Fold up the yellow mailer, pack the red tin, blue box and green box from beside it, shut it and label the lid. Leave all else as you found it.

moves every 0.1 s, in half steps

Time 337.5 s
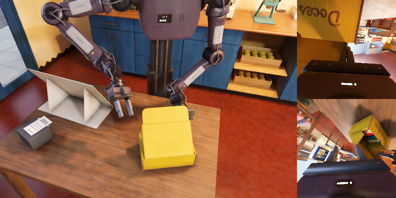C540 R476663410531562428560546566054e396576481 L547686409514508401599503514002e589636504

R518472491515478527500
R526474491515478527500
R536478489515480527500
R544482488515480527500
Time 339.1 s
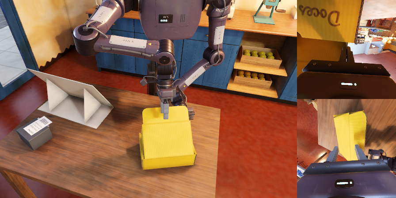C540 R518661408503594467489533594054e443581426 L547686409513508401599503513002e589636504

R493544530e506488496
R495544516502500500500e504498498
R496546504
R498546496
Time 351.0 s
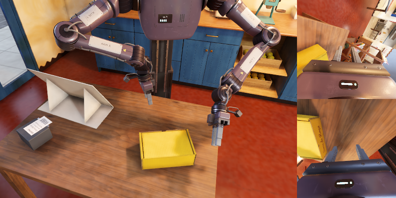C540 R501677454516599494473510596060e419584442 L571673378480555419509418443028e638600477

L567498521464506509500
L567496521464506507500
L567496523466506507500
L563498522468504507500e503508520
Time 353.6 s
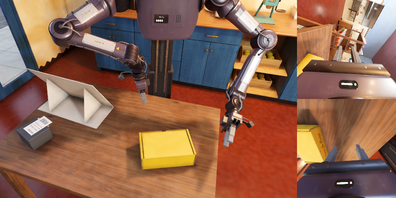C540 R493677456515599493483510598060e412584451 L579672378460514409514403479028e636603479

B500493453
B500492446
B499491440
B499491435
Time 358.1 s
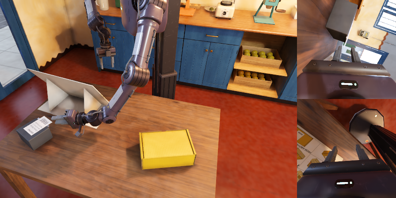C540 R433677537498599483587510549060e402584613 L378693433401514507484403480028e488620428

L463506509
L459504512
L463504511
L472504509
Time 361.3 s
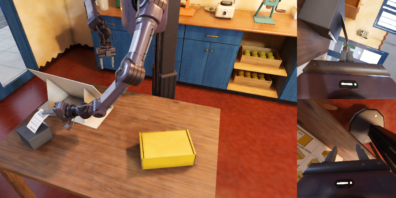C540 R433677537498599483587510549060e402584613 L368682435401514507484403480000e484614422

L537446491
L550452486
L563462480
L572470478
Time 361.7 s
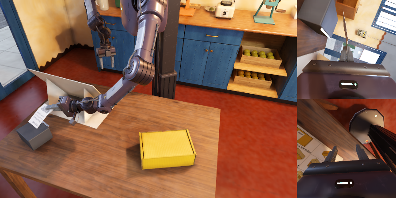C540 R433677537498599483587510549060e402584613 L378672432401515507484403480000e494605412

L570478480
L560486484
L543490488
L528494493
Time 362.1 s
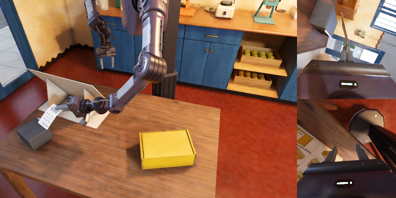C540 R433677537498599483587510549060e402584613 L391668428401515507484403480000e503599407

L515498497
hold
hold
hold
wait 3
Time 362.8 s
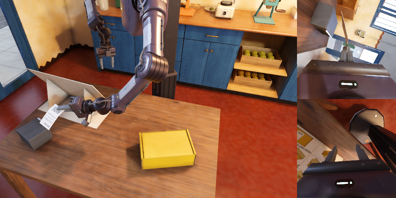C540 R433677537498599483587510549060e402584613 L392668427401514507484403480000e505599407

L502500502
hold
hold
hold
L502498502 B500500502
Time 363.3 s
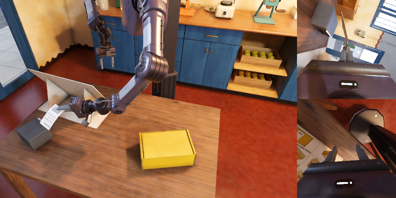C540 R433677537498599483587510549060e402584613 L392668427401514507484403480000e504599407

B500501508
B499502517
B499504526
B499505534
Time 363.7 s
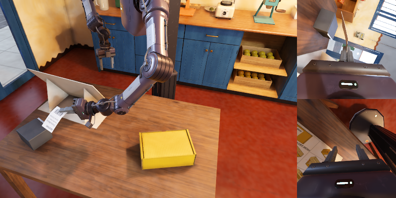C540 R433677533499599483584510553060e399584608 L398668422401515502485403479000e511599407

B499506542
B498507550
B498508556
B498508562
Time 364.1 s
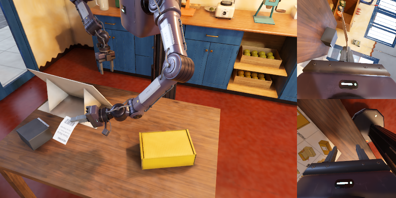C540 R435677521501599483576510565060e390584589 L417668405402515488489403477000e531599407

B497509568
B497510573
B497510576
B497511578
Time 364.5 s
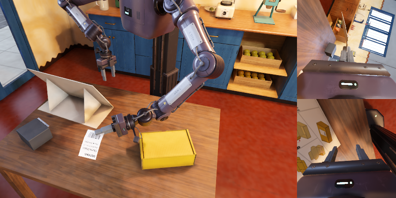C540 R442677503505599484560510580060e383584561 L449668387407514467494403475000e560599413

B497511580
B497511581
B497511581
B497511579
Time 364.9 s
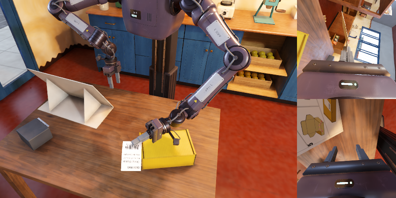C540 R454677486509599486538510592060e383584527 L489668374418515445500403474000e590599428

B497510577
B497510574
B497510570
B497509565
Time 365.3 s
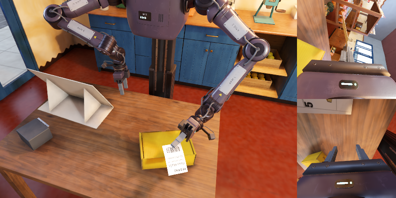C540 R468677473512599488516510598060e390584497 L528668373432514428506403475000e614599447

B498508559
B498507552
L496498502 B498506545
B498505538
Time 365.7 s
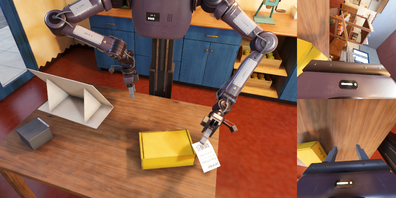C540 R480677466513599490500510600060e399584477 L556669377445514418510403476000e629599464

B499504530
B500503521
B500502512
hold
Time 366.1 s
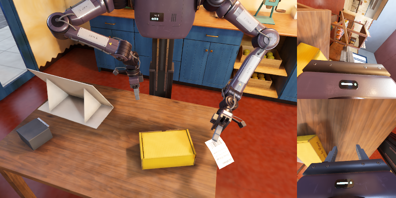C540 R486677463514599491493510599060e404584468 L567668380451514414512403477000e634599472

hold
hold
hold
hold
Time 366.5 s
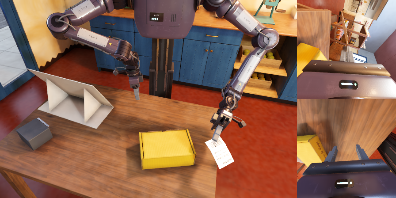C540 R486677463514599491493510599060e404584468 L567668380451514414512403477000e634599472

hold
R502500460500500498468 L470502514504506501500
R506500418501500496500 L442504525509512502500
R508498401501498496500 L431506528511514503500
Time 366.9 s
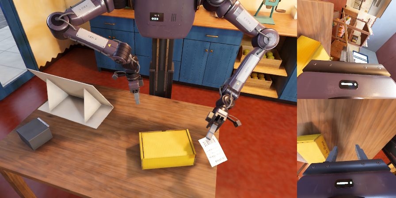C540 R487677452516598491493510599049e405583467 L559669383446518418511405472000e633599472

R506498402501498496500 L431506528511514503500
R507498403499500494500e518486473 L433506529511514503500
R509498405499500494500 L433506529509514504500
R507498405499500496500 L434506531509514504500
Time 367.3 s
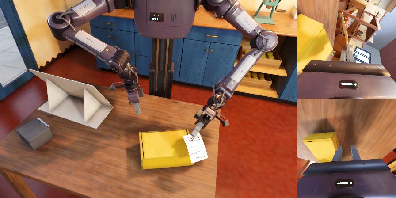C540 R488677430520598492493510599028e409581461 L544671389437522425511407464000e632600470

R507498403499500496500 L432506531511514503500
R507498403499498494500 L433504529511514503500e485504479
R507500403500498494500 L433504527511516503500
R509498403500500494500 L433506529511514503500
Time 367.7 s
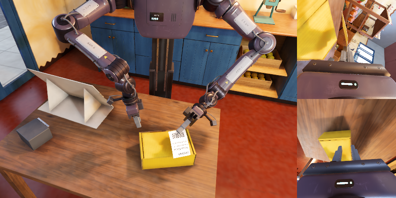C540 R490677408524597492492510599028e416581454 L530672395429527435508411455000e629602466

R512498406 L435506530511514503500
R522498414499500496500 L443506529509512502500
R534500421e570498458 L452504522507510502500
R550502434 L465502517507508502500
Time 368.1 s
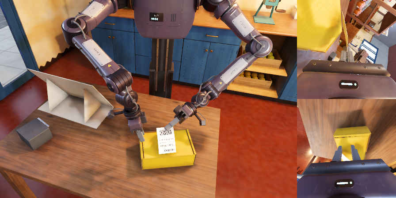C540 R495677389526596493493510599028e428581446 L518674400423529443506415448000e625605464

R562502450498500499500 L478500512504506501500
R561502464 L491500506
R551502475 L497498505
R537502485
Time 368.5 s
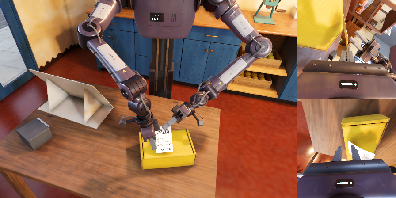C540 R508678381527596492493510599028e443582440 L516674401422530445505415447000e624605463

R523500492500500500500 L499498502
R510498498
hold
hold
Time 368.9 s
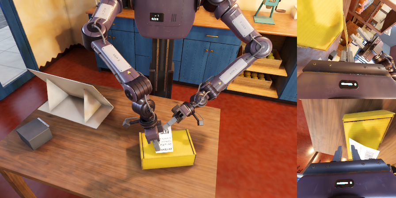C540 R510678380527596492492510599028e448583439 L516674401422530445505415447000e624605463

hold
hold
R497500505
R495500503
hold
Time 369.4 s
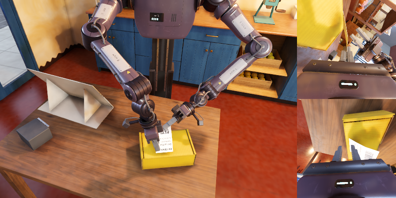C540 R510679380527596492492510599028e447583439 L516674401422530445505415447000e624605463

hold
hold
R513508509 L498516507504500501500
R527518516 L497532513511498501500
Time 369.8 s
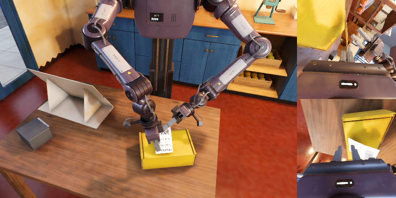C540 R512680381527596492492510599028e448583439 L516677402422531445506417445000e623606463

R533522518 L498538517513498501500
R530520513 L497536521513500501500
R519528510 L497536519513500501500
R505534505 L496534516511500501500
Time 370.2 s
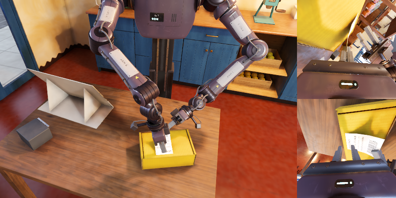C540 R517686383527596492492510599028e453587439 L516685405422535448507422437000e621609464

R499536502 L497522511e490506492
R497536503 L499506504502500500500e494500491
R497534505
R499528502
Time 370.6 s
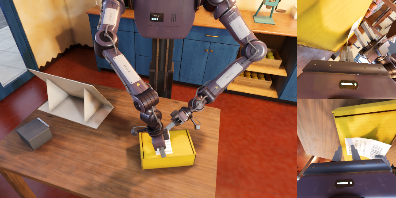C540 R517693383527596492493510599029e457591440 L516687406422536448507423436000e620609464

R499516502
hold
hold
L499500504500500500514
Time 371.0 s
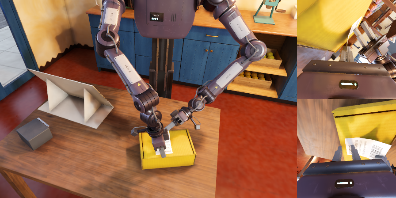C540 R517694383527596493492509599028e459591440 L516687406422536448507423436000e620609463

L499502504
L499500504
hold
hold
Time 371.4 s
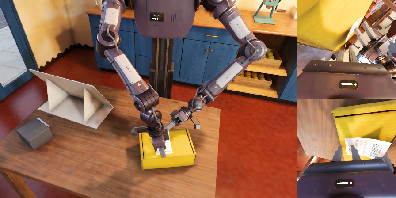C540 R517694383527596493492509599028e459591440 L516687406422536448507423436014e620609464

L500498502
L509494512
L519490526
L529486534
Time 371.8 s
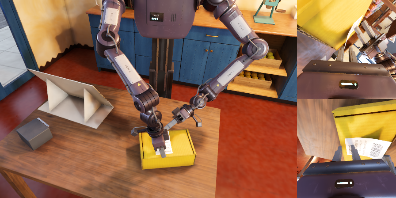C540 R517694383527596493492509599028e459591440 L519685410422536448507423436014e623608465

R498512507499498502500 L536480536
R496496517500498510500 L551474541
R496482534502500518500 L564470544
R495480553504500524500 L572468548
